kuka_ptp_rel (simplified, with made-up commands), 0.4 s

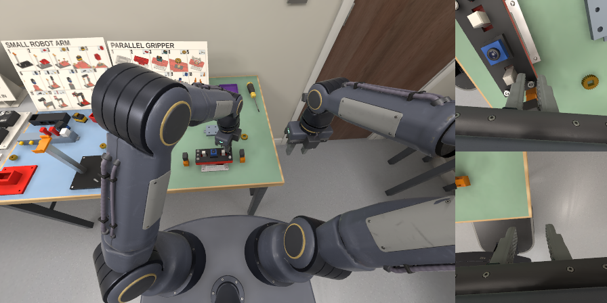R joints 13 1 16 119 -23 63 14, 337 -249 172, 0 0 -100, 0 -100 0, 40. L joints -53 49 -27 94 4 51 92, 428 -34 79, 0 0 -100, 89 -46 0, 16. Torso joints 431. Base. Head -4 58. Camera 41 -6 670, 53 -4 -85, -7 -100 0

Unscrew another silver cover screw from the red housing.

L: PTP_REL {A1 5.15, A2 -1.14, A3 7.74, A4 -0.86, A5 -7.61, A6 0.46, A7 -23.98}
